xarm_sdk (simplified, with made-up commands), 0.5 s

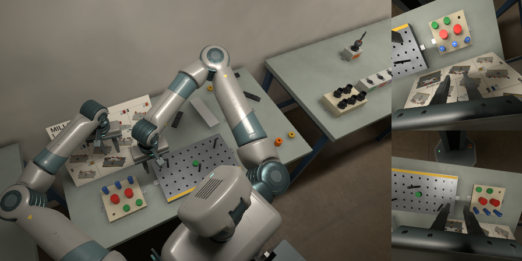R 422 -36 172, 0 -1 -100, 28 96 -1, 42. L 605 49 159, 0 0 -100, 43 90 0, 41. Base. Camera -5 166 1136, 39 -39 -83, -66 -75 4
right.set_servo_cartesian([422.4, -35.8, 172.0, -179.5, 0.3, 163.6])
right.set_gripper_position(280)
left.set_servo_cartesian([605.1, 48.8, 158.6, 179.7, 0.0, 154.6])
left.set_gripper_position(270)
base.move(0.0, 0.0, 0.0)

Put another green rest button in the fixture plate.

right.set_servo_cartesian([392.4, 74.7, 91.7, -179.9, -0.1, 164.9])
left.set_servo_cartesian([605.1, 49.8, 158.6, 179.8, 0.1, 154.6])
base.move(0.0, 0.2, 0.0)
